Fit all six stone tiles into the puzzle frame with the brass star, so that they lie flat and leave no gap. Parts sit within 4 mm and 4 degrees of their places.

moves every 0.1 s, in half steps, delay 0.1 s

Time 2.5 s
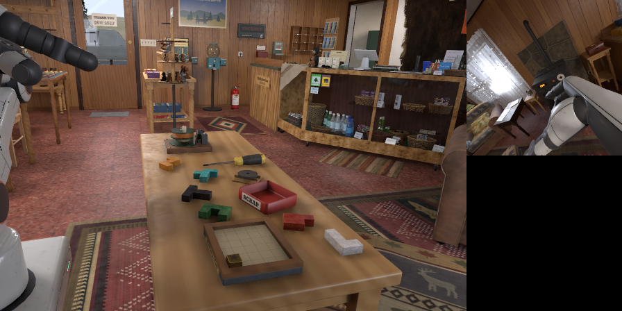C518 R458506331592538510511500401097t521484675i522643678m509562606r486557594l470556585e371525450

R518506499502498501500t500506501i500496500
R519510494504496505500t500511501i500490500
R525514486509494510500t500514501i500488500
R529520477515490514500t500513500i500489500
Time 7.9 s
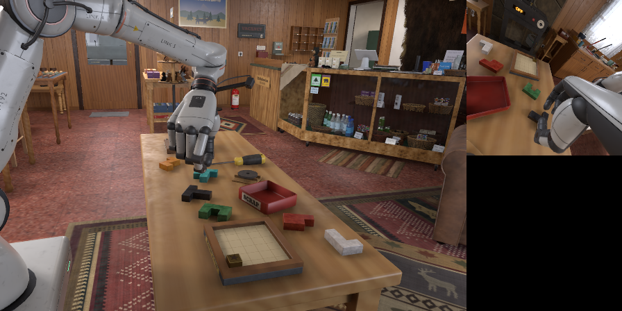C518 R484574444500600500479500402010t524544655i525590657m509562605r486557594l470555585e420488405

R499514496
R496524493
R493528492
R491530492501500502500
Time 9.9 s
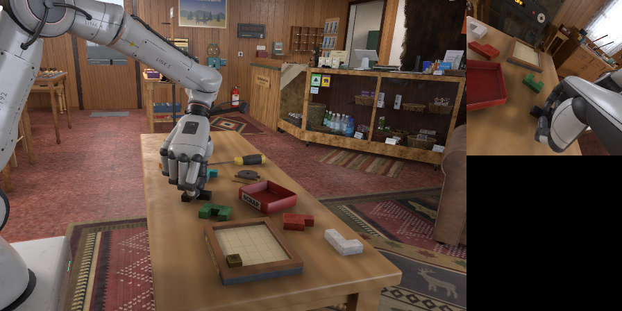C518 R479589440499600500479500402004t525547654i526584656m509562602r486558591l470556582e420488405

R504500501t500504499i500496499m500500498l501500498
R504492499t501506498i501495498m500500498r500500498l500500498
R503482495502498499500i501494497m500500498r500500498
R508468479506494492500t501507497m500500498r500500498l500501498
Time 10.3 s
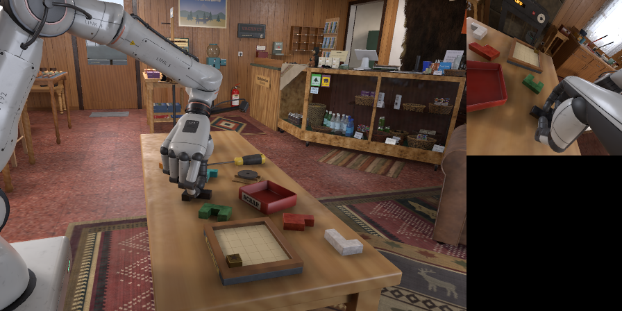C518 R479587440499600500479500402004t524547655i525584657m509562600r486558588l470556580e419487404

R515460458510492484500t501508497i501493497m500501498r500501498
R519460440512488478500
R522468429510486472500t501509496i502492496m500500498r500501498l501500499
R526474421506484471500t501510496i502491496
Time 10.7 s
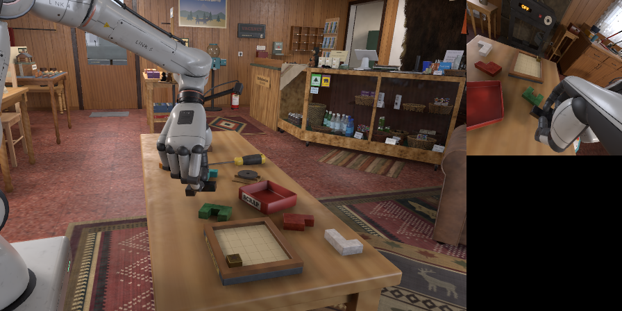C518 R484579429514599510489511401004t524547655i526584657m509562597r486559586l470557578e406480389

R530478414502484472500
R534482411496484478500t501511496i501489495m500500498r499500499l500500499
R539486407489482484500
R543490406484482496500t501512495i502488494m500501498r499501498l500501499
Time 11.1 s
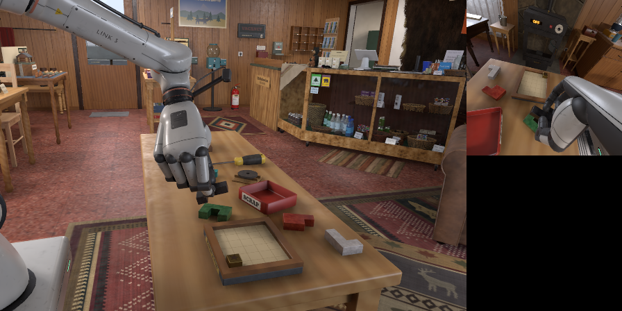C518 R492574409529595512505511401004t524547655i525583657m509562595r486559585l469557577e393478375

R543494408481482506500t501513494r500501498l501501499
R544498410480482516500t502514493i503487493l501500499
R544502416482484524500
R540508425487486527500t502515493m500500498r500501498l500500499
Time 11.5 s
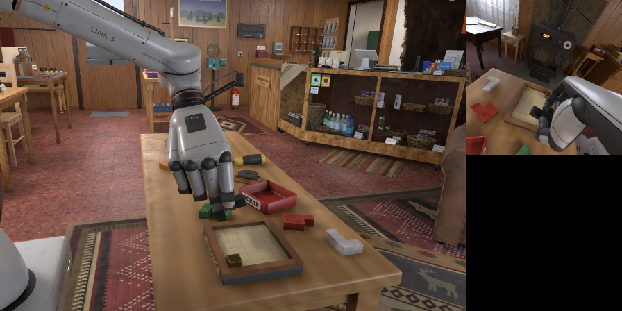C518 R500573390516599505518502402004t524547655i526583657m509563594r486559583l470558576e394478376

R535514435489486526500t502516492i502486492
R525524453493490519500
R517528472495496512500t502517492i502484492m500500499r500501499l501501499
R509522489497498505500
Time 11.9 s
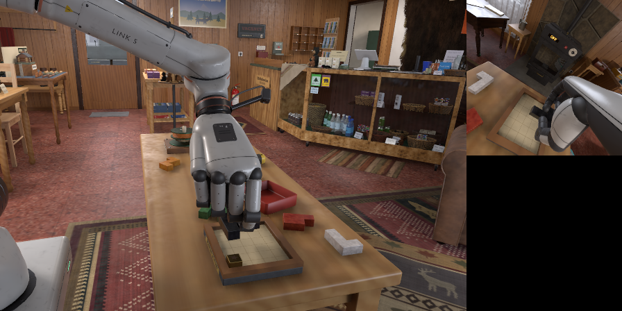C518 R504577380501600502526502403003t525548655i526583657m509563592r486560582l469558575e401478378

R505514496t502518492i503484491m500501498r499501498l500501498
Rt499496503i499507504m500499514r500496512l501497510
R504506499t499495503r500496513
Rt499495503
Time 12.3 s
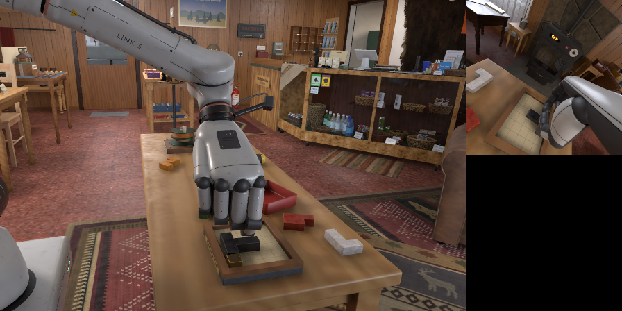C518 R504579379501600501526501403000t525555653i526579656m509561603r486557591l470556582e402478378

Ri499502501
hold
Rt500494500i499506500
R504504499498502501500t500491500i499509500
R504510501498504501500i499507500
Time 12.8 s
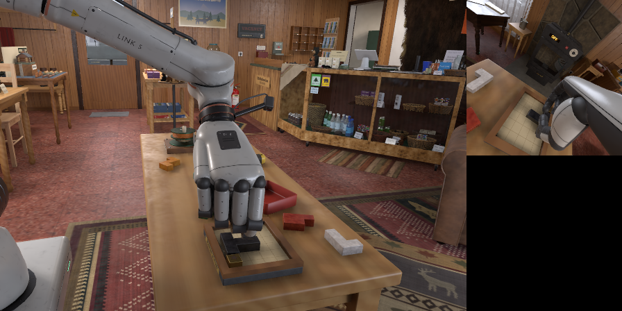C518 R504579379501600501526501403003t524549655i525584656m509562605r486557594l470556584e403479379

R504520501499504502500
R504520499
R504510499500502500500
hold
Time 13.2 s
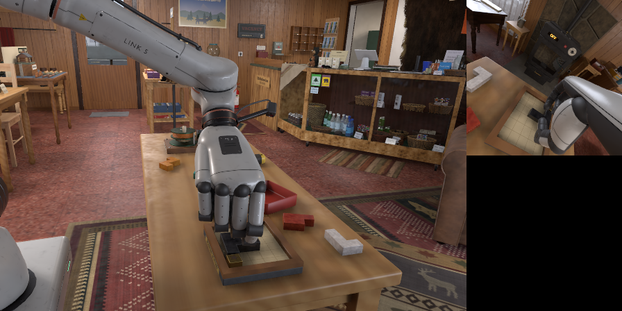C518 R505582379500600500523500403011t524543655i525589657m509562605r486557594l470556584e405479379

hold
hold
R499510498501502502500
R497514497501502504500
R499516498
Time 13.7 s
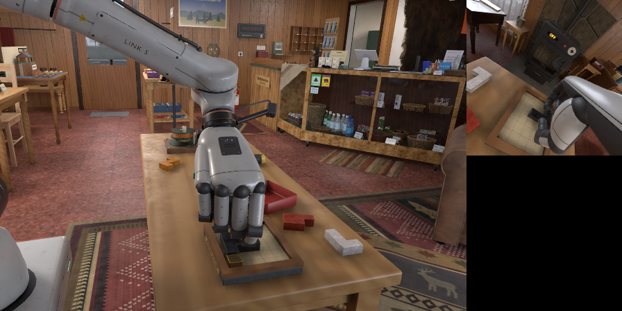C518 R504582379499600500522500402011t524543655i525589657m509562605r486557594l470556584e406479380

R502516499
R504516499
R504512499t500505500i500497500
Rt500507500i501495500
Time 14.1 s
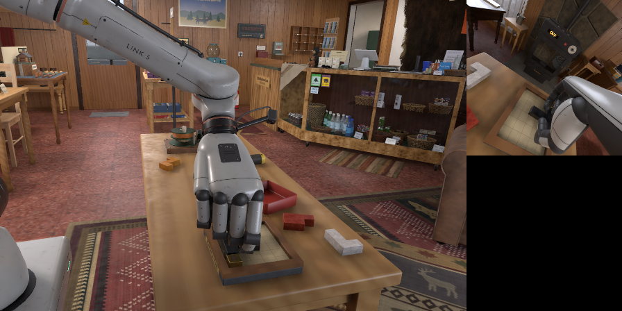C518 R504585379498600500522501402011t524544655i525589657m509562605r486557594l470556584e407479380

R502504499i501495500
R502504499t500499500i500495500
Rt500500499i500497499
Rt501507496i501492496m500500496r500501497l500500498
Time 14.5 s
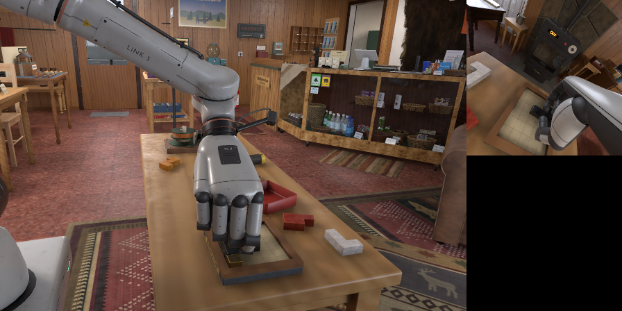C518 R504585379499600500522501402004t524547655i525584657m509562605r486557594l470556584e407479380

Rt502515493i502487493m500499495r500500496l500500496
Rt502517492i503485492m500500495r500500496l501500496
Rt502518492i503484492m500500495r500500496l501501496
Ri503484491m500500496r500500496l501501497
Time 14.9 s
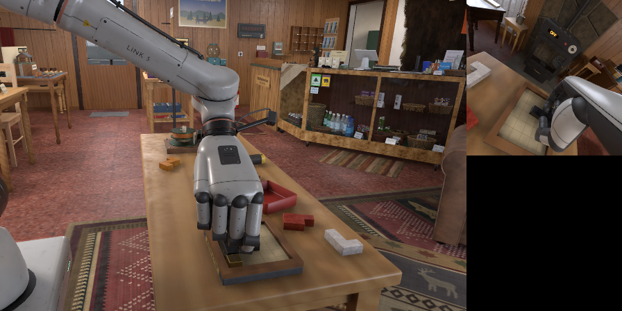C518 R504585379499600500522501402004t524547655i525584657m509562600r486557589l470556580e407479380

R504498499m500500496r500501496l500501497
R504488499i503483491m500500496r500501496l500501497
R502474499m500500496r500501496l500501497
R499464498m500500496r500501496l500501497
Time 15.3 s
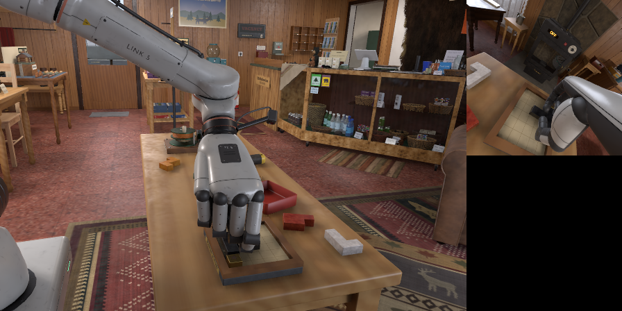C518 R504583379499600500522501402004t524548655i525584657m509562594r486558584l470558576e405479380

R499474498499496498500
R501492498499494498500m500502498r499502498l500501498
R501502498
hold
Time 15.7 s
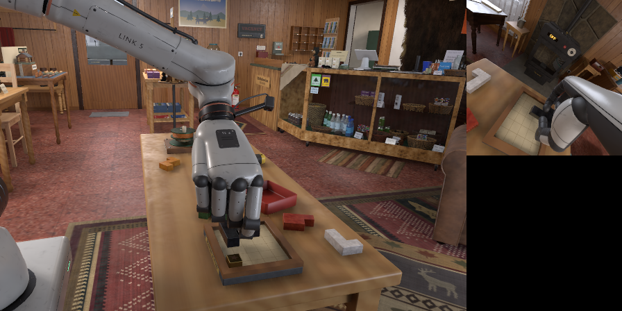C518 R503579379500600500525500403004t524547655i525584657m509563590r486559581l469559573e402479378

R502502499m500501499r500502499
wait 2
R504506499
R504510499502500501500
R503512497505500503500
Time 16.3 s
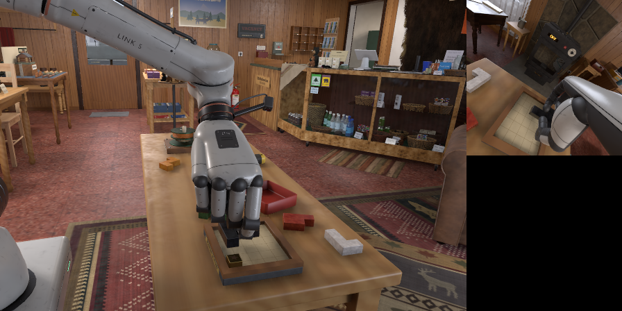C518 R503579379500600500525501403005t524547655i525584657m509564589r486561580l469559572e403479379

R503510497505500503500
R501510498
R502512499501500502500
R504514499
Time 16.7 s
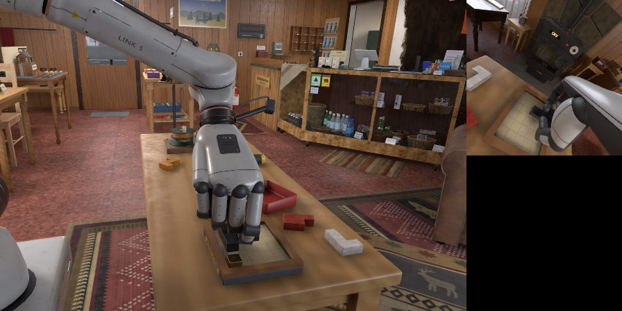C518 R503581379498600503524503403005t524547655i525584657m509564589r486561580l469559572e403479379

R506514498
R503514497
R501514498
R501514498
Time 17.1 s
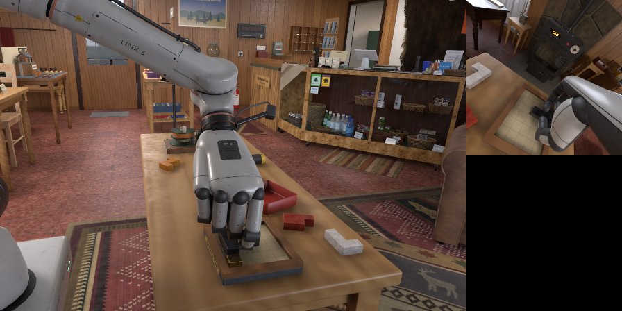C518 R503584379498600503524504403005t524547655i525584657m509564589r486561580l469559572e404479379

R501512498
hold
R502504499
hold
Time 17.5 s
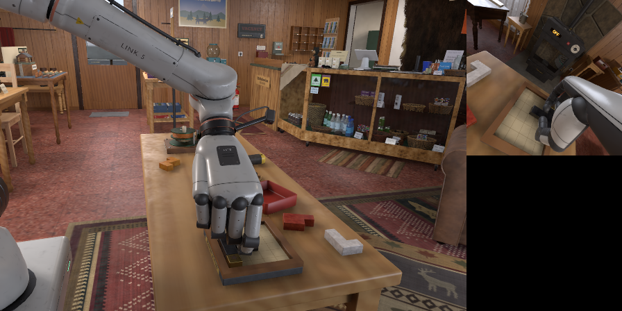C518 R503585378498600503524503403005t524548655i525584657m509564589r486561580l469559572e405479379

hold
R502504499t501510496i501492496
R502506499t500501500i500499500
Rt500499500i500501500
Rt500498500i500502500
Rt500497500i500503500
Rt500497500i499503500
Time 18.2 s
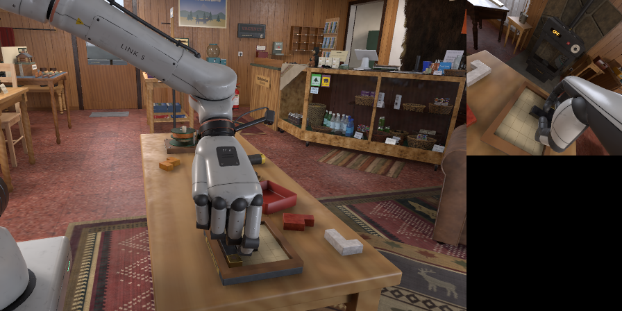C518 R503586379498600503524503403008t524546655i525586657m509564589r486561580l469559572e405479379

R504502499t500499500m500498507r500497504l501497504
R504492499i500501500m500497510r500498504l501497508
R501480504500498500500m500498511r500498509l501497507
R495470526501490496500t500501499m499500508r500499507l500499502
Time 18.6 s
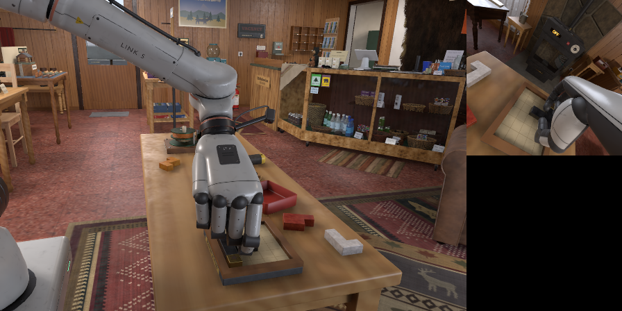C518 R503583379498600503525504403009t524545655i525588657m509561599r486559586l470556579e404479379

R491466553499482490500t501499499i500502499m499500503r500500505l500500502
R486472577500474485500t500493499i499508499m500500503r500500503l500501504
R483482591502468485500t499487502i498512500r500500503
R483490597502464485500
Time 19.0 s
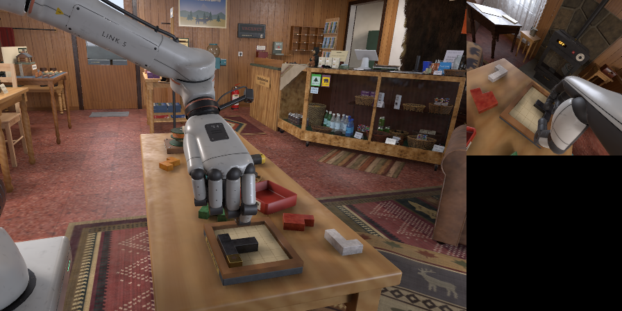C518 R500577394507600503542500409019t524538655i524596656m509561604r486558592l469556583e394478376

R484494599502464487500t499495500m500501501r500499502l501499501
R483498603505464488500l501499501
R483498603503462491500t500500499
R484500605503462495500
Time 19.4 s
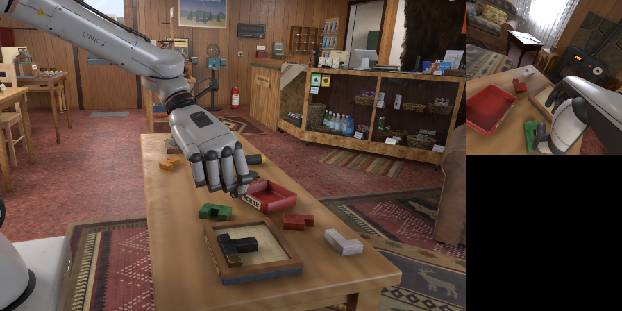C518 R496575416516599506565494424027t523533655i523600657m509562605r486557594l470555585e390478373

R484504607501462498500
R485506609500460500500
R484506607499460502500
R486506607497462505500
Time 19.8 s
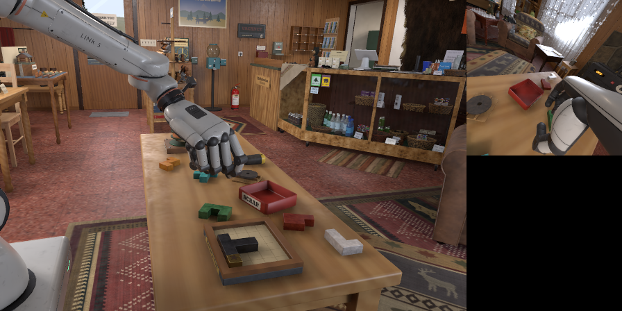C518 R492575440515599509584492446027t523533655i523600657m509562605r486557594l470555585e393478376

R488510606496462507500
R490514605492462509500
R489516603493464511500
R490522599491466511500
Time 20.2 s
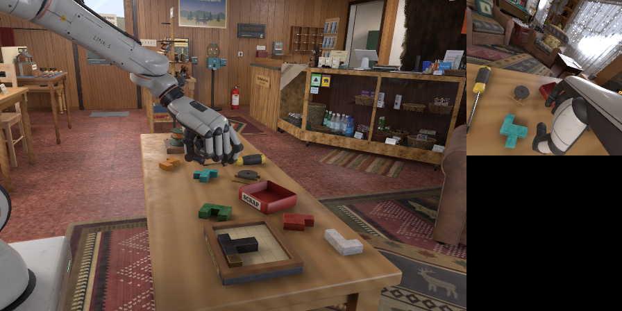C518 R488578463506600505596495471027t523533655i523600657m509562605r486557594l470555585e399479385

R491528588491468511500
R494532562496476507500
R498532536499486504500
R503524516
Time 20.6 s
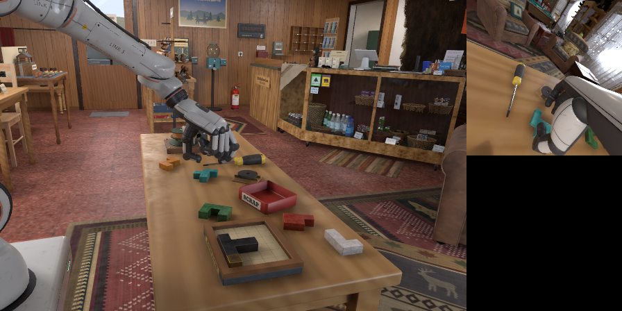C518 R485583477500600499599499489027t523533655i523600657m509562605r486557594l470555585e404481395

R503516503
R504508499
hold
hold
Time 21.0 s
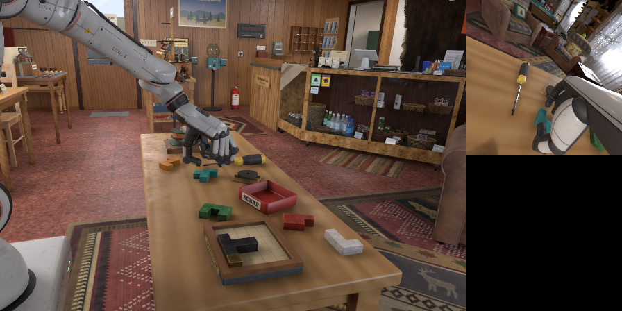C518 R486585477500600500599500489027t523533655i523600657m509562605r486557594l470555585e405481396

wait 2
R507506494499500502500
R510510491
R508516493
R504518499
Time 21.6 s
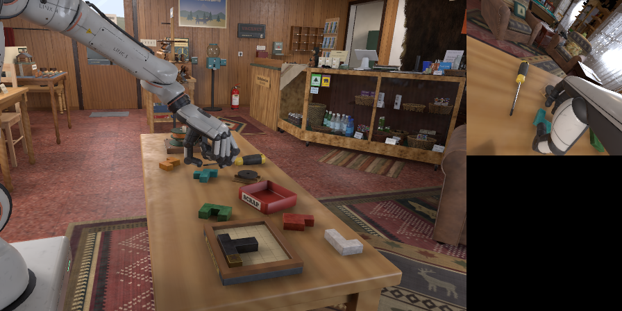C518 R487586476499600500599501489027t523533655i523600657m509562605r486557594l470555585e406481396

R502516499
R502512499t501505500i501497500
R502508499t501507500i501495500
R502506499i501495500
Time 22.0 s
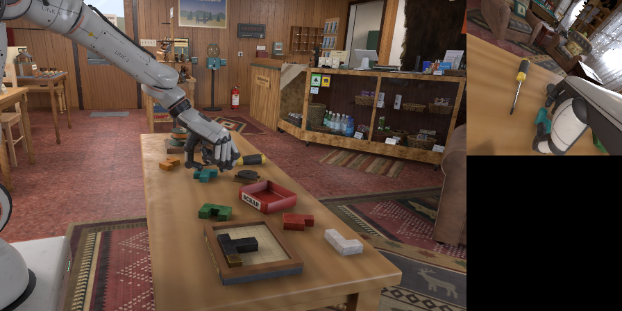C518 R487589476499600499599501489024t524535655i524599657m509562605r486557594l470555585e406482397

Rt500499500i500495500
Rt500501499i500497499r500500499
Rt501509496i501491496m500500496r500500496l500501497
Rt501509497i501493497l501500496
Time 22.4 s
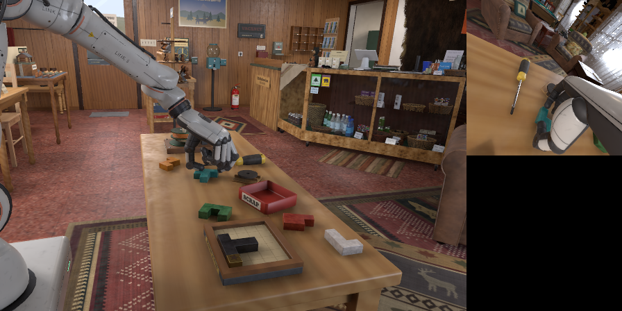C518 R487589476499600499599501489020t524536655i524594657m509562605r486557593l470555584e406482397

Rt501511497i502491497m500500495r500500496l501501496
Rt501511496i502490496m500500495r500500496l501501496
Rt501512496i502489496r500501496
R504492499t501513496m500500496r499501497l500501497
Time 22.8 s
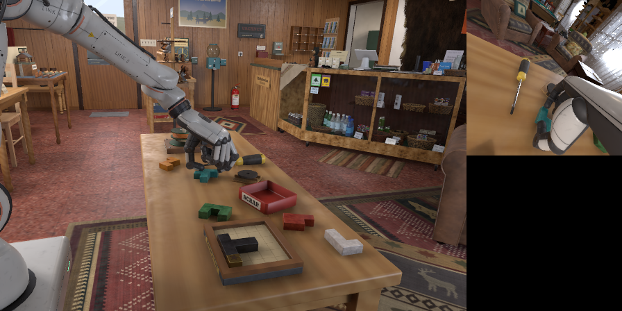C518 R487589476499600499599501489020t524537655i525595657m509562598r486557587l470557579e406482397

R505480494500502500500
R508464477505508496500t501514495i501488495m500500497r499501497l500501498
R514456456510514491500i502487494
R521458437515522487500t501515494i502486494m500501498r500502498l500500498
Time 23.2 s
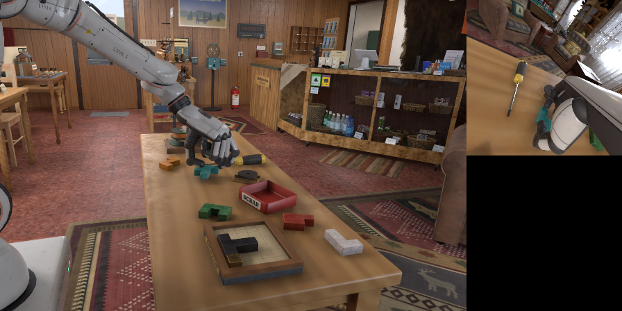C518 R488583473502600502599499485020t524537655i524595657m509562594r486558584l469558576e403480391

R524468428516526485500
R524478422516528485500t502516494i503485494m500500498r500502498l501500499
R525482417514530485500
R528486414512532486500t502518493i503484493m500500499l500501499
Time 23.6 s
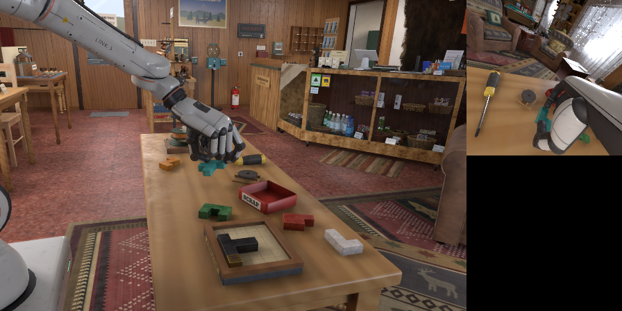C518 R493576458514598513593491466020t524537655i525595657m509563592r486560582l469558574e396478379

R530490412511532486500
R532492407509534489500t501519492i502483492m500501499r500501498
R534492404507536494500
R536494404504538499500
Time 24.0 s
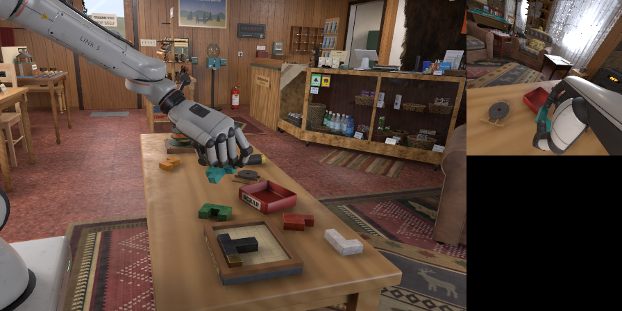C518 R500573438527595517581487443021t524537655i524595657m509564591r486561581l469559574e391478373

R538498403501538502500t502520492m500500498l501500499
R540500402498538507500
R539502407495536512500
R539502413494534516500
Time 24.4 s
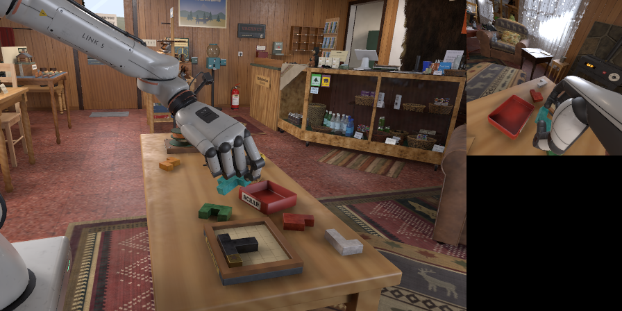C518 R507572417528595511563491423021t524537656i524595657m509564589r486561580l469559573e393478375

R537504416495534518500
R536508418494532521500
R537512422494530523500
R536516426495528525500
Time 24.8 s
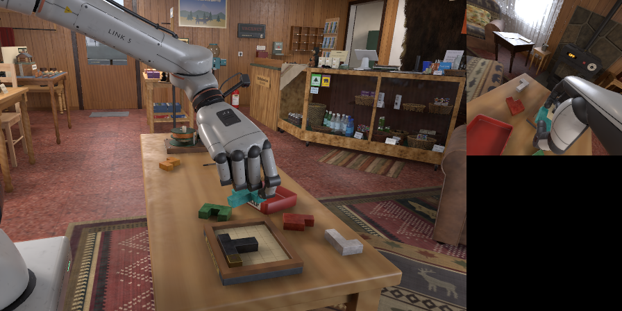C518 R514572399515599504544496410021t524537656i524595657m509564589r486561580l469559573e403479380

R532520434494524523500
R523526451496518516500
R516528470497512509500
R509522487
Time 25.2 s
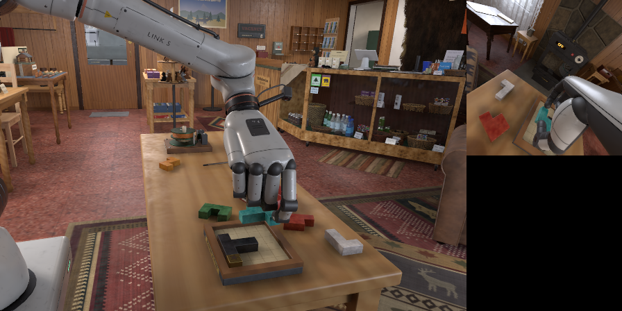C518 R518577387501600501529500404021t524537656i524595657m509564589r486561580l469559573e415481383

R505514496498502501500
hold
hold
hold
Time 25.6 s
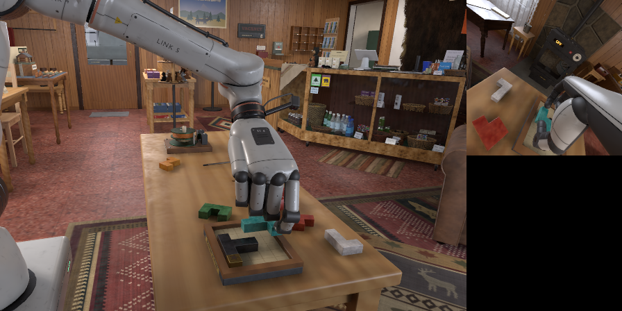C518 R519579386501600499527499404021t524537656i524595657m509564589r486561580l469559573e416482384

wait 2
R500506500501500502500
R500508500
R502510499503498503500
R504510499
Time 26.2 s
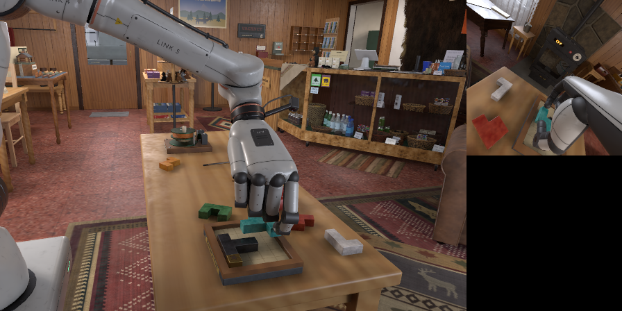C518 R518580386499600500528500404021t524537656i524595657m509564589r486561580l469559573e416482384

R504512499503500503500
R502512499
R503514497
R503514497
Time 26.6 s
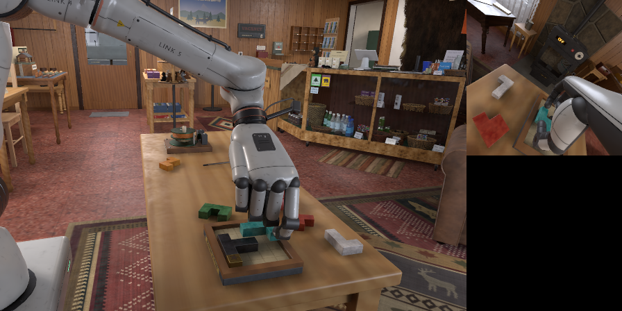C518 R518582386498600501528502404021t524537656i524595657m509564589r486561580l469559573e417482384

R502514499
R502514499
R504514499
R506512498
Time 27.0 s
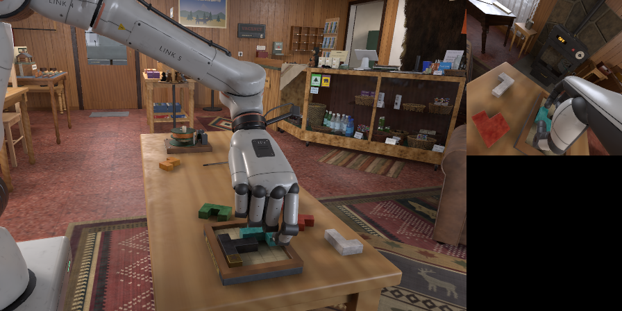C518 R518585386498600501528502404021t524537656i524595657m509564589r486561580l469559573e418482384

R506508498500498500500
hold
hold
R502504499t501515494i502487495
R502506499t500505498i501495498
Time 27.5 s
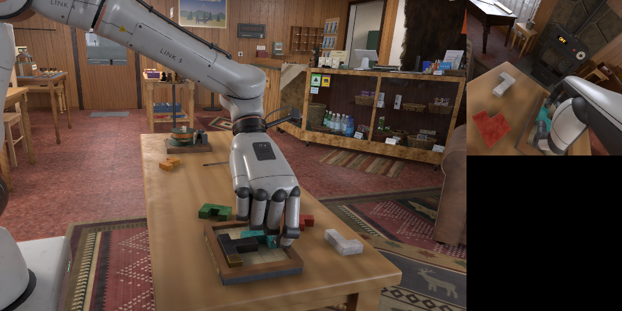C518 R519585386498600501529502404021t524537656i524595657m509564589r486561580l469559573e418482384

Rt500499500i500501500
Rt500498500
Rt500498500i500503500
Rt500497500i500503500
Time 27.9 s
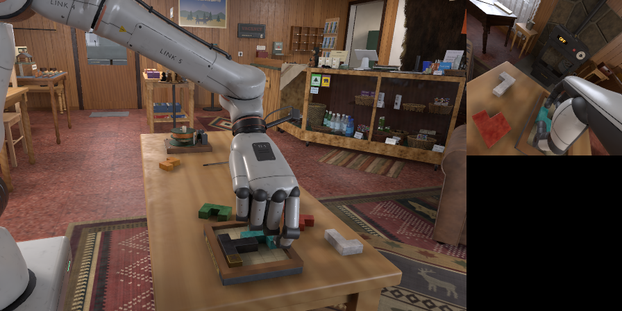C518 R519585386498600501529502404022t524536655i524595656m509564589r486561580l469559573e418482384

Ri500503500m500499504r500499502l500499502
R504500499t500499500m500498509r500498506l500498505
R504490499t500500499m500497511r500498505
R507476504500504500500m500500509r500496506l501498507
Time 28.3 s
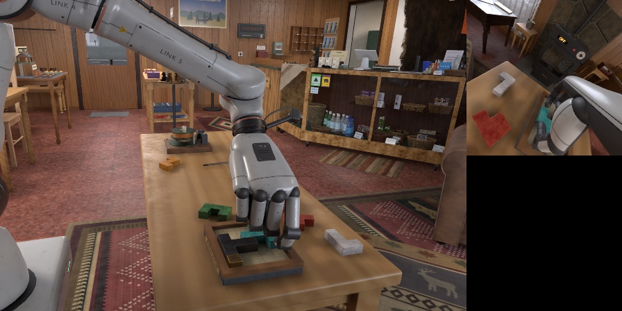C518 R519585386498600501529502404025t524534655i524599657m509562596r486559584l469557576e418482384

R515462514500510500500m500501507r500497505l501499506
R528462529500516500500t499499500i499502500r500498504l501499505
R541472546499524498500r500500503
R550488554498528501500t500499500r500500502l501500502
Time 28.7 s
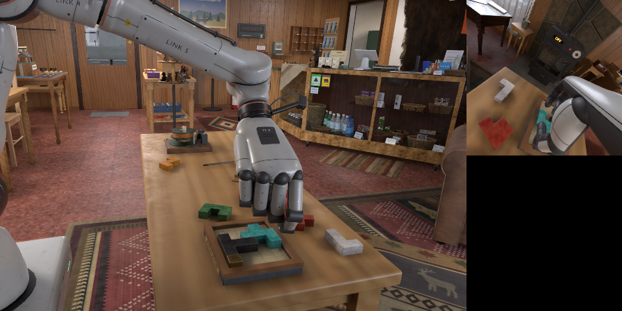C518 R522577390499600501520502402026t523533655i523600657m509562604r486556590l470555583e424485388

R553504557498530501500m500500501r500501502
R550518556500530500500r500501502
R547532553499530498500
R540540542501524498500
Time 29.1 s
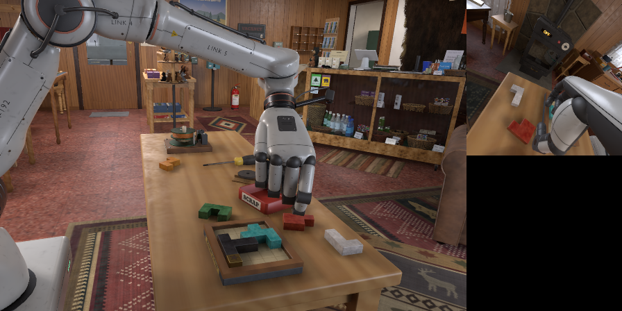C518 R533577403499600500497500400027t524533654i523601657m509562605r486557593l470556585e441496397

R526542524502512499500
R513534509
R507520502
R504510499
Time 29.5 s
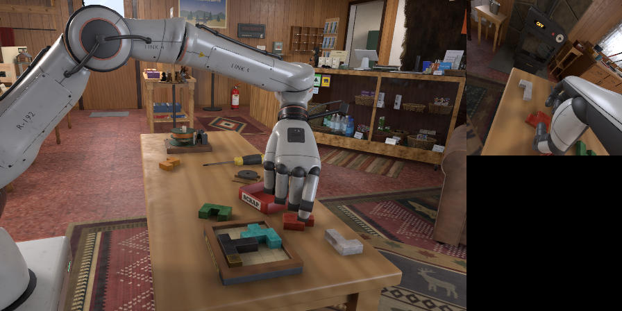C518 R537585408500600500488500401027t524533655i523601657m509562605r486557593l470556585e446501400

hold
hold
hold
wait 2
R502508501501500502500
